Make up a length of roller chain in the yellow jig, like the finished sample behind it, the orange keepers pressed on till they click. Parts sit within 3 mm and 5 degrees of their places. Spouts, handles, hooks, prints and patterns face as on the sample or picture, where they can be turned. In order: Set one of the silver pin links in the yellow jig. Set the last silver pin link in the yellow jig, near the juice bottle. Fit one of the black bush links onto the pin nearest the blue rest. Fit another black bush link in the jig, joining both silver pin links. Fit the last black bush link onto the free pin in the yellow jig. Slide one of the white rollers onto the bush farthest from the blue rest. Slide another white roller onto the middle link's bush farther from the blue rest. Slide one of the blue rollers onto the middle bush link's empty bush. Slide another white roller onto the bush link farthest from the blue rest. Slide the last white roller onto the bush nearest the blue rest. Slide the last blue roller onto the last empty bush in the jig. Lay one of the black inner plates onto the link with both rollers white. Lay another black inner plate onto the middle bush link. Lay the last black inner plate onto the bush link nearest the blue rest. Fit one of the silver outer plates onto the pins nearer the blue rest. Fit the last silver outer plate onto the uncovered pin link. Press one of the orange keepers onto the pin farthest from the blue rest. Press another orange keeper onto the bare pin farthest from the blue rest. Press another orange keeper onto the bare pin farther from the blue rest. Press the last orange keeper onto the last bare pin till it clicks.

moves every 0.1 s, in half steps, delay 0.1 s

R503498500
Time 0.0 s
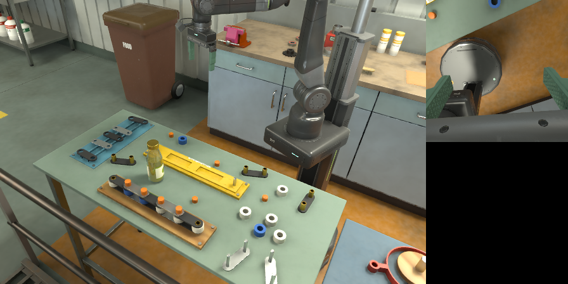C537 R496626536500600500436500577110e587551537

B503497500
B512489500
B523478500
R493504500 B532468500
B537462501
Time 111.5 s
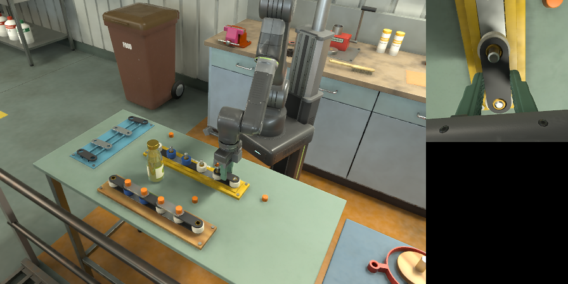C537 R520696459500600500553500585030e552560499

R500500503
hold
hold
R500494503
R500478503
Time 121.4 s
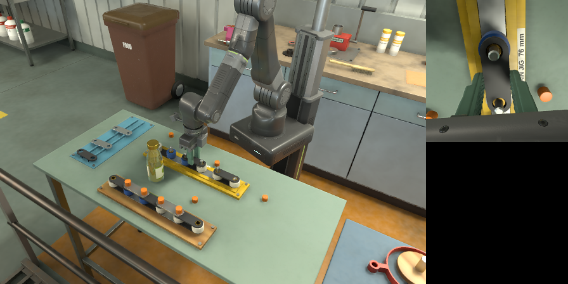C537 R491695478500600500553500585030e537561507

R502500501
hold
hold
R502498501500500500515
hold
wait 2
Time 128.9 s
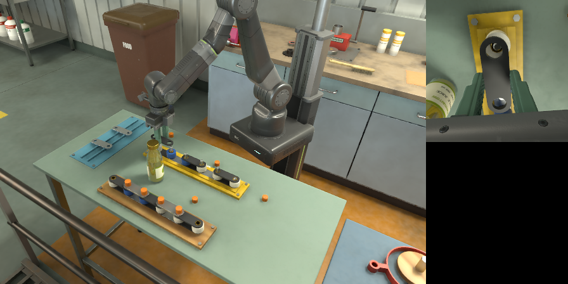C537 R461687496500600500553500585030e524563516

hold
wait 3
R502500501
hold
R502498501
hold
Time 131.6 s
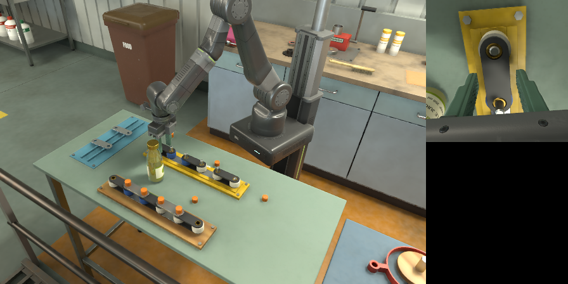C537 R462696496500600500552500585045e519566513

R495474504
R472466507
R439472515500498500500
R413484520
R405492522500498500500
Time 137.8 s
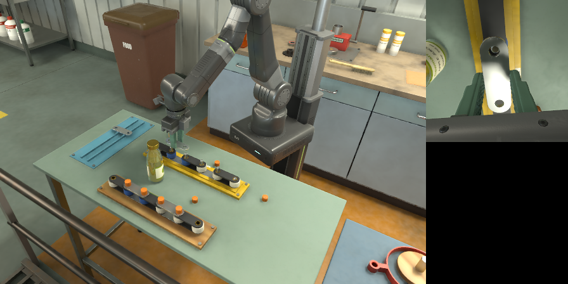C537 R476685487499600500553500585030e533559515

hold
hold
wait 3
R500498503
hold
hold
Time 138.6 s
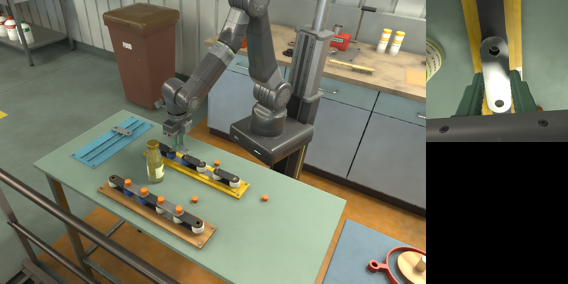C537 R476687487500600500554500584030e533560514

hold
R502504501
R502510501
R502512501
R502514501
R502518501
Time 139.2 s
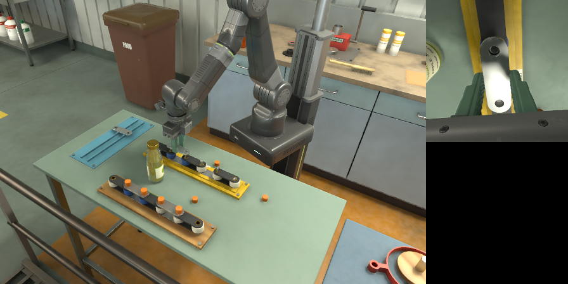C537 R476689487500600500554500584030e531561513

R502518501
R502514501
R502510501
hold
R502500501
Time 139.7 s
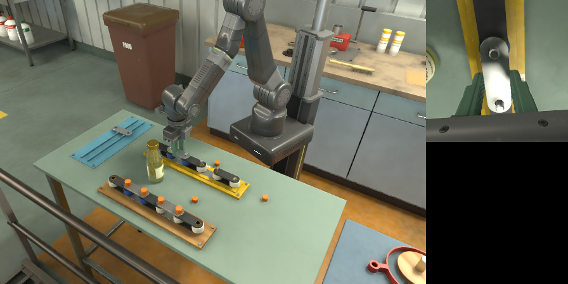C537 R476694487500600500554500584030e529563510

hold
hold
R502500501500500500515
hold
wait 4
R498488503
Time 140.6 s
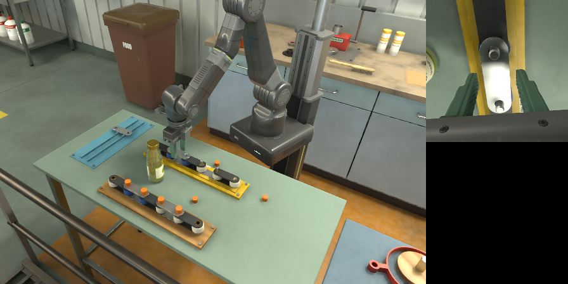C537 R476694487500600500554500584045e529563510

R492470507
R475456521
R450454540500498500500
R428464554
R417480563502498501500
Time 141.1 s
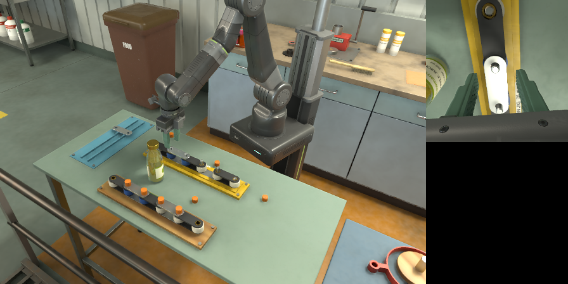C537 R468685493500600500553500585045e529561515

R413492565502498501500
R414496563500498500500
R415498564500498500500
R415500564
R415500564502498501500
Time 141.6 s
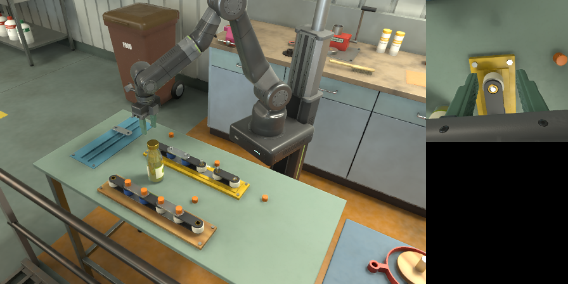C537 R441684512500600500552500585045e513567523

R414500563
R414504563499498502500
R417512563499498502500
R426532557502498501500
R438554547502498501500
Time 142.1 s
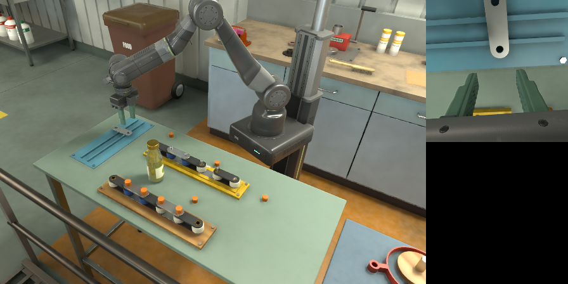C537 R420686528500600499550500586045e499576528

R457564531
R480558517
R495538504
R502514501
R503500500
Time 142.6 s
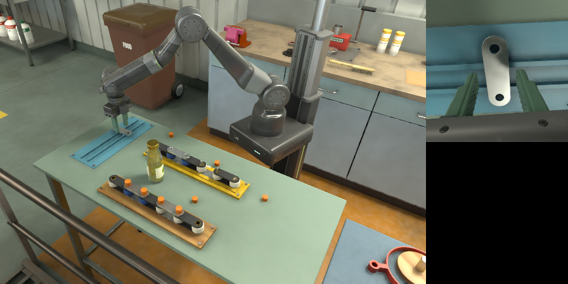C537 R411700534500600500550500587045e487588530

hold
R503498500500498500500
hold
hold
R503506500
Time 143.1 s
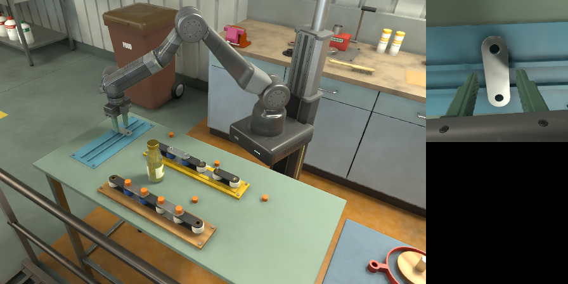C537 R412700534500600500549500587045e487588530

R504514498
R504516498
R503512500
hold
hold
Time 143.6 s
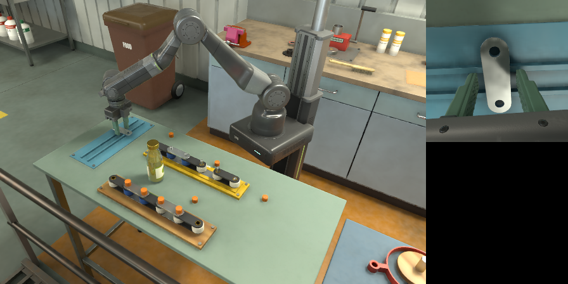C537 R412704534500600500549500587045e486589530

hold
R503498500
hold
hold
R504498498
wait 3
R503498500500500500460
R503498500500500500460
R503498500500500500460
hold
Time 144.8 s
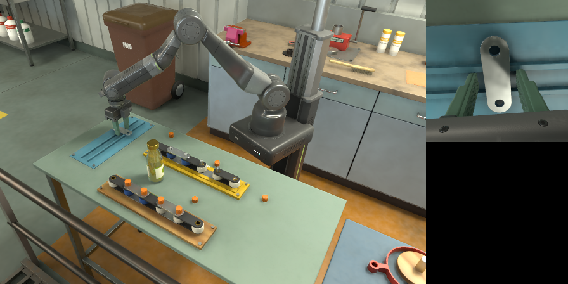C537 R412704534500600500549500587045e486589530

R502498501502500501470
hold
R503486500499500502500
R504468498
R513442492
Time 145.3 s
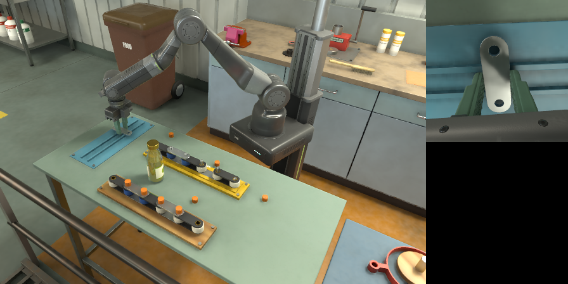C537 R412702534500600500549500587030e487587530

R527420483
R547418470
R566434454501502498500
R580458445
R587478440
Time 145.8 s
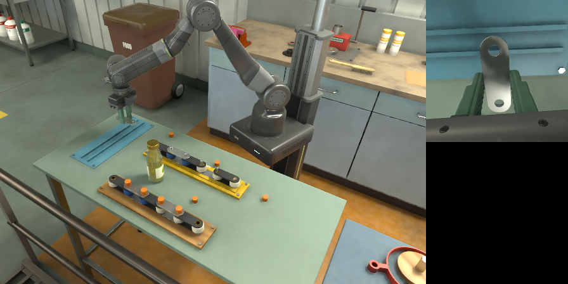C537 R423684525500600500550500587030e503573527

R589490439
R591496440500502500500
R591498440
R591498438
R591498438
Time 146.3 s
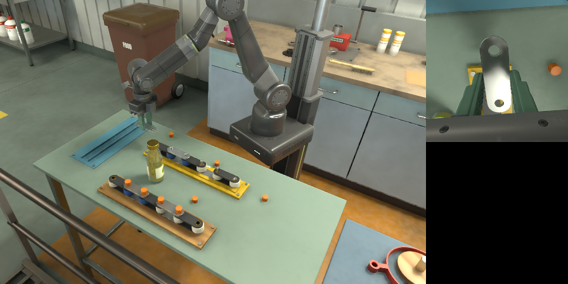C537 R445683511499600501551500586030e516565522

R589498439
R591498440498502499500
R589498439
R589498439
R589498439
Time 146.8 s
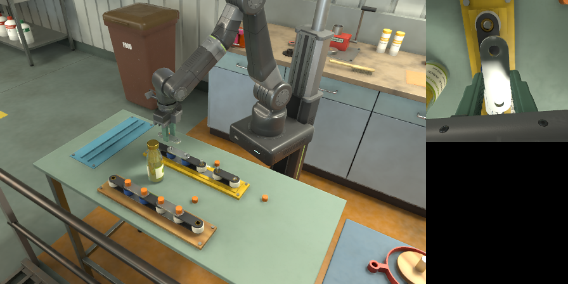C537 R470683493500600500552500586030e532559518

R591498440500502500500
R589498439
R588502441
R585508441
R571516451
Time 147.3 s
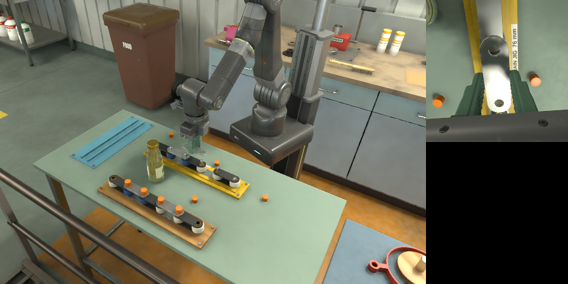C537 R494683477499600501552500585030e545556514

R549522467
R527520483498502499500
R510510493
hold
hold
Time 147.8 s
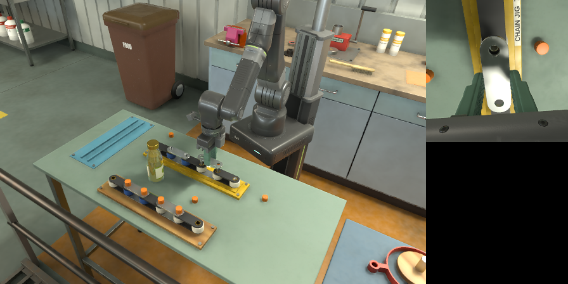C537 R506688468500600500553500585030e548557509

hold
hold
hold
R498498503
hold
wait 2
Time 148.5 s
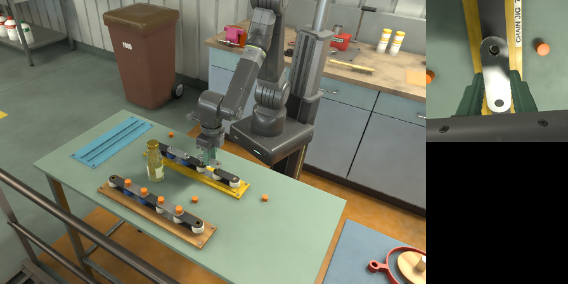C537 R506688468500600500553500585030e548557509

R502504501
R504510501500498500500
R504514501
R502514501
R500516503
R500518503
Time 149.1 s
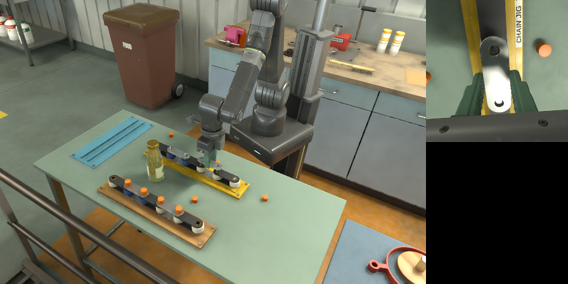C537 R506691468500600500552500585030e547558507

R500516500
R500510500
R502504501
hold
R500500503
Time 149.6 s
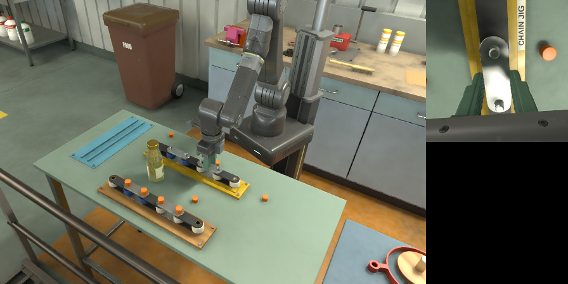C537 R506694468500600500552500585030e545560504

hold
R500500503500500500511
hold
hold
hold
hold
